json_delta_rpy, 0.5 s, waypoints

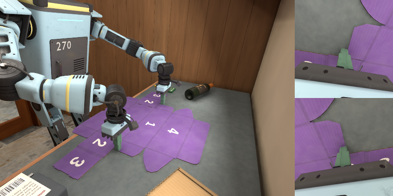R 525 -288 15, 0 0 -100, -11 -99 0, 0. L 572 166 13, 0 0 -100, -10 -99 0, 0. Base. Camera 798 -729 450, -31 86 -41, 93 36 3

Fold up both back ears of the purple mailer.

{"right": {"position": {"x": 1.1, "y": 1.4, "z": -6.0}, "rotation": {"roll": 0.3, "pitch": -0.2, "yaw": 0.0}}, "left": {"position": {"x": 0.2, "y": -16.6, "z": 32.7}, "rotation": {"roll": -0.5, "pitch": -0.1, "yaw": -0.1}}, "base": {"forward": 0.1, "left": -0.2, "turn_left": 0.0}}
